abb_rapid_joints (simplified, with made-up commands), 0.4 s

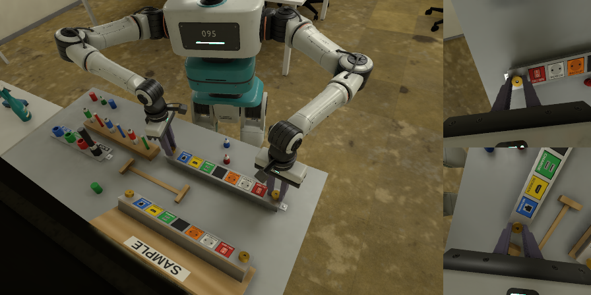R joints 104 31 -111 108 -82 74 -15, 419 -116 63, 0 -1 -100, 100 -2 0, 26. L joints 87 42 -88 79 -92 89 14, 544 269 63, 0 0 -100, -38 -92 0, 26. Torso joints 368. Base. Camera 949 248 771, -61 -20 -77, -20 97 -9
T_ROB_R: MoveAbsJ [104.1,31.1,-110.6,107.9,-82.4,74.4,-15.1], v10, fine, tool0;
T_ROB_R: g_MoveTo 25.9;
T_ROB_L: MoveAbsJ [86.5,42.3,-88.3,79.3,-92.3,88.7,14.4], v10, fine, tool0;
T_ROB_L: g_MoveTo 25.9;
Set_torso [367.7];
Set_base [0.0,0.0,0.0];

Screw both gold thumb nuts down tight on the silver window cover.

T_ROB_R: MoveAbsJ [105.7,30.2,-112.7,107.6,-81.1,72.1,39.3], v30, fine, tool0;
T_ROB_R: g_MoveTo 0.0;
T_ROB_L: MoveAbsJ [86.4,42.5,-88.2,79.7,-92.5,88.5,-38.9], v10, fine, tool0;
T_ROB_L: g_MoveTo 0.0;
Set_base [0.0,0.1,0.0];
